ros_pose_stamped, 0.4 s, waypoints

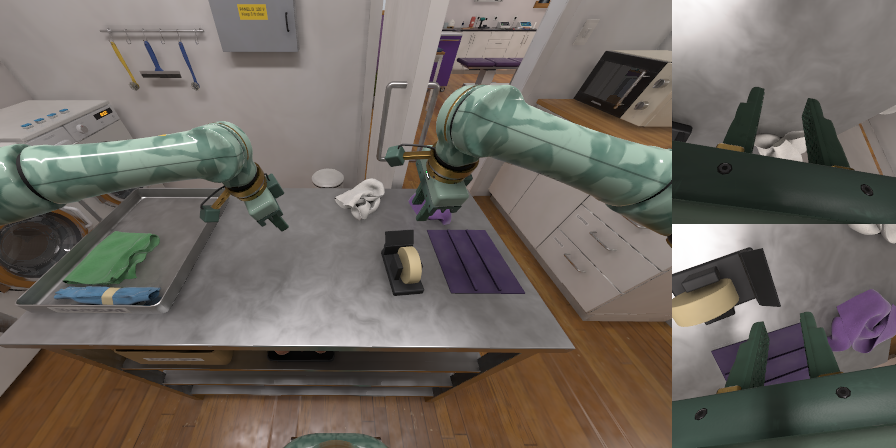R 515 -175 171, 30 0 -95, 95 4 30, 29. L 535 131 122, 29 -20 -94, 86 48 16, 36. Base. Head 0 45. Camera 163 0 477, 71 0 -71, 0 -100 0
right_pose: {position: {x: 0.5155, y: -0.1754, z: 0.1709}, orientation: {x: 0.684, y: 0.713, z: 0.107, w: 0.109}}
right_gripper: {position: 0.0294}
left_pose: {position: {x: 0.5350, y: 0.1307, z: 0.1217}, orientation: {x: 0.510, y: 0.841, z: -0.012, w: 0.178}}
left_gripper: {position: 0.0355}
base: {forward: 0.0000, left: 0.0000, turn_left: 0.000}
head: {pan: 0.000, tilt: 0.786}

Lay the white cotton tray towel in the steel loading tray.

right_pose: {position: {x: 0.5464, y: -0.1660, z: 0.1592}, orientation: {x: 0.512, y: 0.844, z: 0.083, w: 0.137}}
left_pose: {position: {x: 0.5652, y: 0.0999, z: 0.1126}, orientation: {x: 0.448, y: 0.868, z: -0.035, w: 0.212}}
base: {forward: 0.0000, left: -0.0001, turn_left: 0.000}
head: {pan: -0.001, tilt: 0.786}
